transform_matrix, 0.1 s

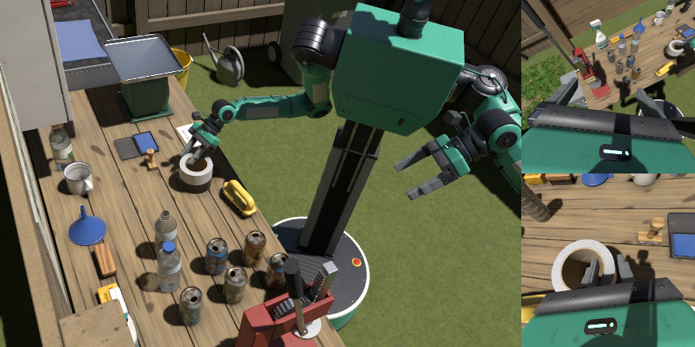R 232 -567 90, 62 -37 -69, -51 -86 0, 35. L 527 69 563, 36 -65 -67, -93 -22 -29, 110. Camera 1306 -132 1259, -68 -11 -72, -29 95 14
right matrix: 0.601 -0.505 0.620 0.232 -0.348 -0.863 -0.366 -0.567 0.719 0.004 -0.694 0.090; gripper: 0.035
left matrix: -0.041 -0.934 0.355 0.527 -0.729 -0.215 -0.650 0.069 0.684 -0.285 -0.672 0.563; gripper: 0.110

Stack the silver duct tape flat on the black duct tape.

right matrix: 0.597 -0.508 0.621 0.232 -0.353 -0.861 -0.366 -0.567 0.720 -0.001 -0.694 0.090; gripper: 0.052
left matrix: -0.042 -0.934 0.356 0.527 -0.729 -0.215 -0.650 0.069 0.684 -0.286 -0.671 0.563
